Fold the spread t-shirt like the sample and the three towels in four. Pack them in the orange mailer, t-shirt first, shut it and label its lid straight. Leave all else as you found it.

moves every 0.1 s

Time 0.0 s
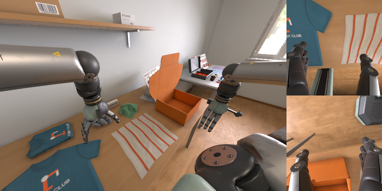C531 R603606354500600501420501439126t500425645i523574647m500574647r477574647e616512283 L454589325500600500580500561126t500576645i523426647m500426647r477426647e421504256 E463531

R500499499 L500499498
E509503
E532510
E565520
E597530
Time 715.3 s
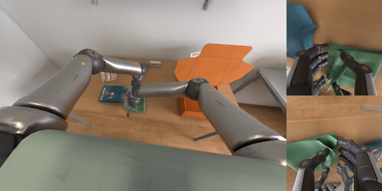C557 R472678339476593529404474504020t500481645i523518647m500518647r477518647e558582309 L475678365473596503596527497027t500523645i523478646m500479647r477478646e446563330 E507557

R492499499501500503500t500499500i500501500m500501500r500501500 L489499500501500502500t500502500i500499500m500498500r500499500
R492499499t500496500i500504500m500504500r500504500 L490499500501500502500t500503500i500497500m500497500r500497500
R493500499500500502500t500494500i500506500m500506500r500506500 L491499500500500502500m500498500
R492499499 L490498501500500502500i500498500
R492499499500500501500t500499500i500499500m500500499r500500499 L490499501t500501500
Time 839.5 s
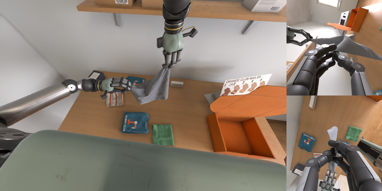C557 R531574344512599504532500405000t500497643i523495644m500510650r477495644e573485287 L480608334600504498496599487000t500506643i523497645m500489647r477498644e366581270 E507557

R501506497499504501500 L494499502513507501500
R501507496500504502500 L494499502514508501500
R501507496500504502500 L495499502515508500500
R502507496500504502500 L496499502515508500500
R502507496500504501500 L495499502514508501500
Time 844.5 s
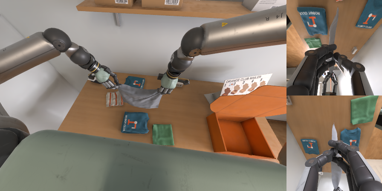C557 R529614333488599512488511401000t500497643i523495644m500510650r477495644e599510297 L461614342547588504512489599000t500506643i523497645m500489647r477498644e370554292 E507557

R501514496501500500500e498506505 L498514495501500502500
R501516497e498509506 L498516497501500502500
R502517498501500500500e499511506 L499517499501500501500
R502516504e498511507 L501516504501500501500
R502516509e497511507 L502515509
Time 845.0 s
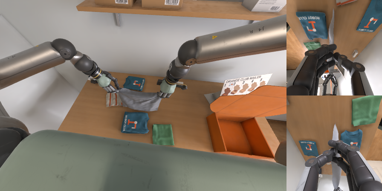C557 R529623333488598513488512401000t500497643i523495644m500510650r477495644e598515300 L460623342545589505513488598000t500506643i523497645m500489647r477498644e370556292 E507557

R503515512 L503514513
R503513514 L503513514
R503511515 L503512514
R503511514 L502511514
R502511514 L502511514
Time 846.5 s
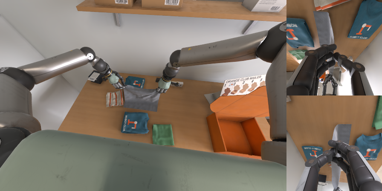C557 R532646357488598513488512401000t500497643i523495644m500510650r477495644e589532309 L463646367545589505513488598000t500506643i523497645m500489647r477498644e384565306 E507557

R503513513501500501500 L503514513
R502514513e494518505 L503513513
R502514513e497522504 L503513512
R503513512e495521504 L502513512
R503513512 L503513512
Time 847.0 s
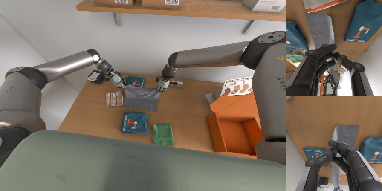C557 R533653364488598514488512401000t500497643i523495644m500510650r477495644e587540311 L464653373545589505513488598000t500506643i523497645m500489647r477498644e391569311 E507557

R502514512 L503513513
R502514513 L502513513
R502513512 L502513512
R502513512 L502514512
R502512511 L502512511
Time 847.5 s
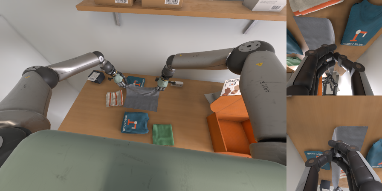C557 R534660372488598514488512401000t500497643i523495644m500510650r477495644e581547313 L465661381545589505513488598000t500506643i523497645m500489647r477498644e399572315 E507557

R502511510e491521503 L503511509
R502508507 L502508507
R502506504 L501505504
R501502501 L501501501
hold
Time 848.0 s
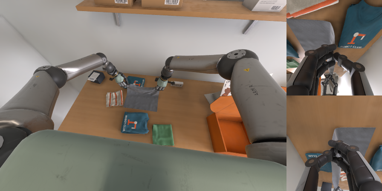C557 R535666377488598514488512401000t500497643i523495644m500510650r477495644e578554313 L465667386545589505513488598000t500506643i523497645m500489647r477498644e404574317 E507557

hold
R501499499
L501499499
hold
hold
hold
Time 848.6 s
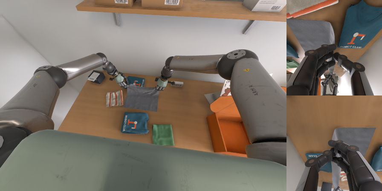C557 R535666377488598514488512402000t500497643i523495644m500510650r477495644e579554313 L465667386545589505513488598000t500506643i523497645m500489647r477498644e404574318 E507557

hold
R500500495 L500500495
R500502492 L500501491501500501500
R499504489 L499503488501499502500
R498505487501501500500 L498504486501499503500
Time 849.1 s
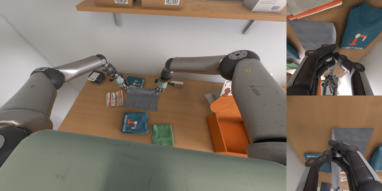C557 R534668374488598514488513402000t500497643i523495644m500510650r477495644e580554313 L465668383543590506512487598000t500506643i523497645m500489647r477498644e401574316 E507557

R498506486 L499506484501500503500
R498507485501500500500 L498507484502500503500
R498509485 L499508484
R498510484501500500500 L498509484501500502500
R499510484 L498510485501500502500
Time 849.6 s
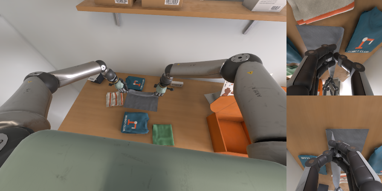C557 R533673366488598516487514402000t500497643i523495644m500510650r477495644e583556312 L463673375539592508513485598000t500506643i523497645m500489647r477498644e396576312 E507557

R499510485501500500500 L499510486501499502500
R499511486 L499511485501499502500
R498511486e505514496 L499511485501500502500
R498511486501500500500e507516495 L498511486501500502500
R499512485e503512497 L498511486501500502500
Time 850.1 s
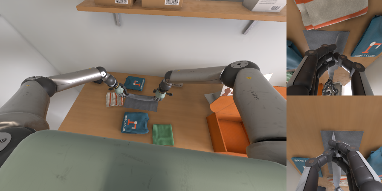C557 R531679359488598517487516402000t500497643i523495644m500510650r477495644e586562311 L462680368535593510513484598000t500506643i523497645m500489647r477498644e393579309 E507557

R499512486501500500500 L499511486501500502500
R499511487 L499511486501500502500
R498512486 L498512486501499502500
R498512487501500500500 L499511487501499502500
R499512487 L499512487501500502500
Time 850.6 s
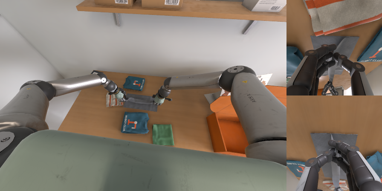C557 R530687352489598518487517402000t500497643i523495644m500510650r477495644e587567310 L461686361532594512512483598000t500506643i523497645m500489647r477498644e391582306 E507557

R499512487 L499512487501500502500
R499512487 L498512487
R499513488 L498512488500500502500
R499513489 L499512490501500502500
R499510491501500501500 L501511490
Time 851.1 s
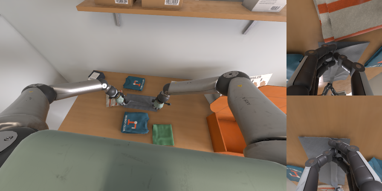C557 R529694347489598518487517402000t500497643i523495644m500510650r477495644e587572308 L460694355529595513513482598000t500506643i523497645m500489647r477498644e390585304 E507557

R499508492 L500508492500499501500
R500506494 L500505495500499501500
L500502496500500501500
hold
hold
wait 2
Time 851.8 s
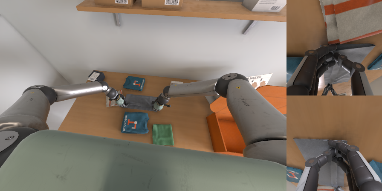C557 R529696345488597519487517402000t500497643i523495644m500510650r477495644e587574308 L460696353528595513512483598000t500506643i523497645m500489647r477498644e391586303 E507557

hold
hold
R500499499 L500499499
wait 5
R501500499499500500500 L501499499499500501500
R501500498497500500500 L501499498498500501500r500500501
R500499498496500500500t500501499i500504501m500489494r500504501 L501499498497500502500t500497499i500498500m500506498r500498501
R500499498495500501500t500499501i500507502m500491495r500507502 L500499498495500503500t500501501i500496501m500503499r500495502
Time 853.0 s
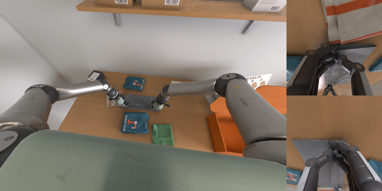C557 R529696345488598514487513402000t500497643i523496644m500510650r477496644e586574308 L460696353526596509513487598000t500506643i523496645m500489647r477497645e392586304 E507557

R500499497495500501500t500493502i500512502m500498496r500512502 L501499497494500503500t500508502i500491502m500498500r500490502
R501499496494500501500t500496502i500508502m500495496r500508502 L501499497494499503500t500505501i500495501m500502499r500494501
R501499496494500500500t500492502i500508501m500497496r500508501 L501500496494500503500t500508501i500494501m500498499r500493501
R500499496494500500500t500495502i500504501m500496497r500504501 L501499496494500503500t500503500i500498500m500500499r500498500
R500499496493500500500t500492501i500506500m500500497r500506500 L501498496494500503500t500505500i500496500m500496500r500496500
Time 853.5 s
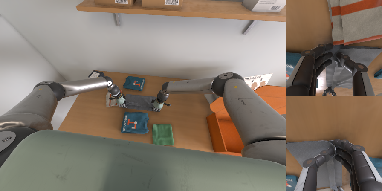C557 R529696343487599503487501401001t500489645i523507646m500508646r477508647e584574309 L459696351520598498513499599008t500514645i523488647m500489646r477488646e398586308 E507557

R500499496493500500500t500495501i500503500m500500498r500502500 L500498496494500503500t500502500i500498500m500498500r500499500
R500499496494500500500t500495500i500505500m500505500r500505500 L501498495494500503500t500504500i500495500m500495500r500495500
R500498495494500500500t500500499i500502500m500503501r500502500 L501498495494500503500t500502500i500498500m500498500r500498500
R500497492492499499500t500498499i500505500m500506502r500505500 L500498493493500503500t500505500i500495500m500495500r500495500
R499497490492499499500t500500499i500502500m500503501r500502500 L500497490492500503500t500502500i500498500m500498500r500498500
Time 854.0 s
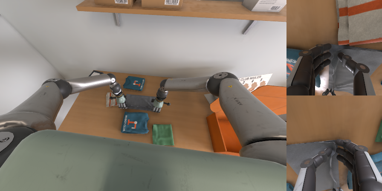C557 R528695340488599489488488401010t500485645i523513646m500513646r477513646e579574310 L459696348515598486512512598017t500518645i523484647m500484646r477484646e403586312 E507557

R498498487491500500500t500496500i500505500m500506501r500505500 L499497487492500503500t500505500i500495500m500495500r500495500
R499498484491500500500t500498500i500502500m500502500r500502500 L499497485492500503500t500502500i500498500m500498500r500498500
R499498483494500500500t500495500i500505500m500505500r500505500 L499498483494501502500t500505500i500496500m500496500r500495500
R499498484497500500500t500498500i500502500m500501500r500502500 L499498483496501501500t500502500i500499500m500499500r500498500
R499496485t500495500i500504500m500504500r500505500 L498496484t500505500i500495500m500495500r500495500e495497499
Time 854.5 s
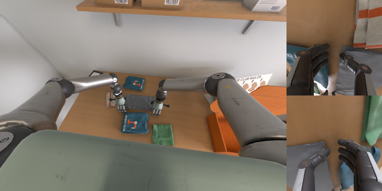C557 R527695333488597479488477403018t500481645i523517646m500517646r477517647e577575310 L458695341512596475513523596025t500522645i523480647m500480646r477479646e406586313 E507557

R499492487t500498500i500502500m500502500r500502500 L499492487501500500500t500502500i500498500m500498500r500499500
R500488490501500500500t500495500i500505500m500505500r500505500 L499488490502500500500t500505500i500495500m500495500r500496500
R501485492503501500500t500493500i500507500m500507500r500507500 L500485493503500500500t500507500i500493500m500493500r500493500
R502485494504502501500t500490500i500510500m500510500r500509500 L501484495504503499500
R503486497504503502500t500499500i500501500m500501500r500501500 L503485497505505499500
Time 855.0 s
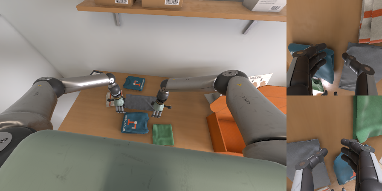C557 R527688328487598483486481403035t500473645i523526646m500526646r477526647e585571309 L458688336512597480515518597040t500529645i523472647m500472646r477472646e399583311 E507557

R505486498504504502500t500498500i500501500m500502500r500501500 L504486499506506499500
R506486498505505502500t500496500i500503500m500503500r500503500 L504486501506507499500
R506486499505505502500r500505500 L505486502506507498500
R507486499505505502500t500499500i500501500m500501500r500501500 L505486503506506498500
R508486499505505502500t500498500i500502500m500502500r500502500 L505485504506506499500
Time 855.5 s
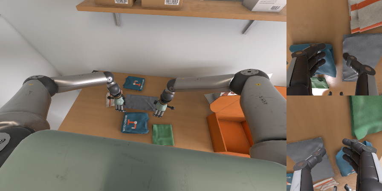C557 R530681328482598494477490403041t500470645i523528647m500528647r477528647e596567306 L460681338513599490528506596043t500531645i523471647m500471646r477471646e394579310 E507557

R509486500505504502500 L507485506506507499500
R509487501504504501500t500498500i500502500m500502500r500502500 L507487507505506499500
R508488501503504501500 L507489508505505499500
R507491501503503501500i500501500 L506491507504504499500
R505494501502502501500 L504493505503503499500
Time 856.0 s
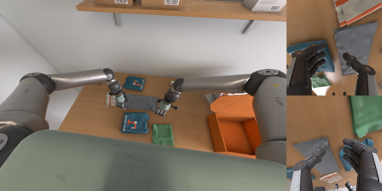C557 R534675329480598502471496404044t500468645i523530647m500530647r477530647e604564302 L463675343514599498537497593043t500531645i523471647m500471646r477471646e393576311 E507557

R503497500 L502496502
R502498500501500500500
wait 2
L500499499
hold
R500499499e499502501 Le502501503
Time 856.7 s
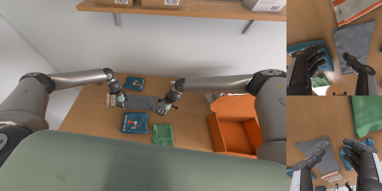C557 R535674330480598503471497404044t500468645i523530647m500530647r477530647e606563301 L463674343514599498538496593043t500531645i523471647m500471646r477471646e393576311 E507557

Re500503501 L500498499e501503503
Re502505500 Le500506502
Re502506500 L501498499e500508502
Re502506500 Le500509502
Re502507500 Le500510502
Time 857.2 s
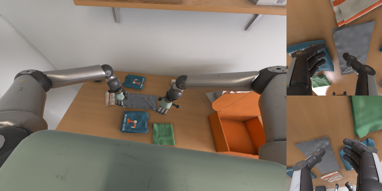C557 R534668330480598503471497404044t500468645i523530647m500530647r477530647e607559301 L463668343514599498537496593043t500531645i523471647m500471646r477471646e392572311 E507557

Re503508500 Le500510502
Re503508500 Le500510503
R501499499e503508499 Le500511503
Re503509499 Le500513502
Re502508499 Le500512502
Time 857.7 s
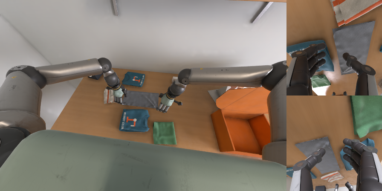C557 R534657330479598503471497404044t500468645i523530647m500530647r477530647e609553300 L463657343514599498537496593043t500531645i523471647m500471646r477471646e391567311 E507557

Re501508499 Le500512502
Re501509499 L501499499e501511503
Re501508499 Le501510503
R501500499e501507499 Le501509502
R501500499e500506500 Le502507502
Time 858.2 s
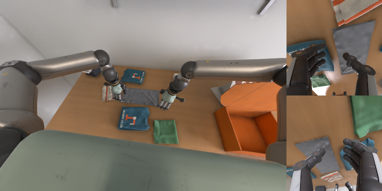C557 R534647330479598503471497404044t500468645i523530647m500530647r477530647e611547299 L463647343514599498538496593043t500531645i523471647m500471646r477471646e390563312 E507557

Re499505500 L500500499e502505502
Le502504502
hold
hold
hold
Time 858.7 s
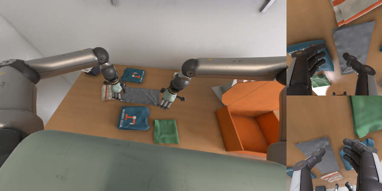C557 R534644330479598503471496404044t500468645i523530647m500530647r477530647e611545299 L463644343514599498538496593043t500531645i523471647m500471646r477471646e389562312 E507557

hold
R503500499500501501500 L507500502500503500500e508495507
R506499500500502502500t500499500i500501500m500501500r500501500 L515499506501507501500e517490514
R509499501500504503500 L522499509502510501500e523485518
R512499502500505503500 L526499511502512501500e528481520
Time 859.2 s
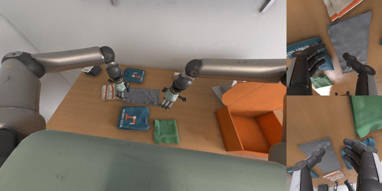C557 R537644330477597503468496406045t500468645i523531647m500530647r477530647e614546297 L469645346513599498546496589043t500531645i523471647m500471646r477471646e395557317 E507557

R513499502500505504500 L529499513502514501500e535481522
R513499502501506504500t500499500i500501500m500501500r500501500 L531499514502516501500e538484521
R512499502501506504500 L532500514502516501500
R512499503500506504500t500499500m500501500r500501500 L531501514502516502500e542487516
R511499504500506504500 L530500515502516502500e542487514
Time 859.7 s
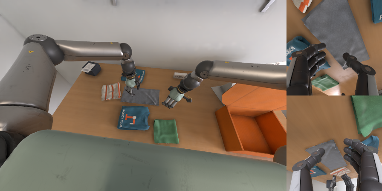C557 R544644333470595507457493410047t500467645i523531647m500531647r477531647e622548290 L487645355509600498572495569043t500531645i523471647m500471646r477471646e415549327 E507557

R510500504500506505500t500499500i500501500m500501500r500501500 L529500515502516501500e538493511
R508500504500506505500 L528501513502516501500e537499508
R507499505501506504500t500499500m500501500r500501500 L527500513503516501500
R506500505500506504500t500499500 L527502512502517501500
R505500506499506505500i500501500m500501500r500501500 L526502513502517501500
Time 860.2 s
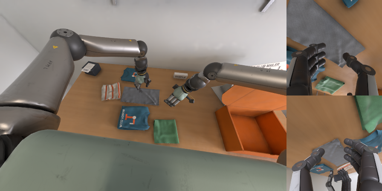C557 R548644335464592511448490415048t500466645i523532647m500532647r477532647e627550283 L501646362507600498589495546043t500531645i523471647m500471646r477471646e435546331 E507557

R505501506499506505500t500499500 L526505513502516501500
R505502507499506505500t500499500i500501500m500501500r500501500 L525508513501516502500
R504503507499505506500 L524510512501516502500
R504504506499505506500t500498500i500501500m500501500r500501500 L523512511501516502500
R504504507499506505500r500501500 L522514511501516502500
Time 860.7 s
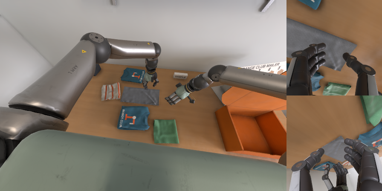C557 R551646340454588513441481422050t500465645i523533646m500533646r477533647e630553280 L516652370502600498599498513043t500531645i523471647m500471646r477471646e457549330 E507557

R503505507499506505500i500501500m500501500 L522516511502516501500
R503505506499505505500i500501500r500501500 L519515510502514501500
R502504506499504504500 L516514508501513502500
R501503505499503503500 L512511506501510501500
R500502504500502502500 L509506504501507500500
